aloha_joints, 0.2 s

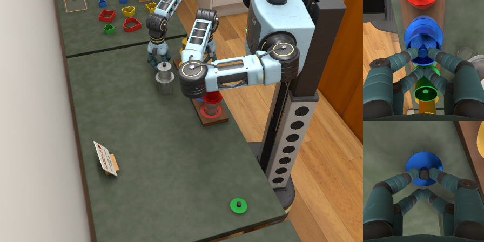R joints 87 46 -109 101 -96 70 75, 463 -192 51, 0 0 -100, -95 32 0, 10, tips 18 -12 130, 19 14 130, -19 4 130, -19 -6 130. L joints 81 9 -87 117 -98 95 119, 281 -46 162, 0 0 -100, 98 20 0, 10, tips 19 12 130, 19 -14 131, -19 -5 131, -19 7 131. Torso joints 713. Base. Camera 424 1113 1128, -3 -67 -74, -100 5 0
[1.408, 0.163, -1.522, 2.047, -1.707, 1.664, 2.072, 0.09, 0.019, 0.012, 0.130, 0.019, -0.014, 0.131, -0.019, -0.005, 0.131, -0.019, 0.007, 0.131, 1.514, 0.798, -1.896, 1.758, -1.684, 1.217, 1.307, 0.09, 0.018, -0.012, 0.130, 0.019, 0.014, 0.130, -0.019, 0.004, 0.130, -0.019, -0.006, 0.130, 0.713, 0.000, 0.000, 0.000]

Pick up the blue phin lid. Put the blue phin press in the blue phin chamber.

[1.416, 0.161, -1.510, 2.051, -1.694, 1.673, 2.077, 0.14, 0.019, 0.015, 0.130, 0.019, -0.018, 0.131, -0.019, -0.009, 0.131, -0.019, 0.011, 0.131, 1.514, 0.798, -1.896, 1.758, -1.684, 1.217, 1.307, 0.00, 0.018, -0.001, 0.125, 0.019, -0.003, 0.123, -0.019, -0.014, 0.120, -0.019, 0.011, 0.121, 0.713, 0.000, 0.000, 0.000]
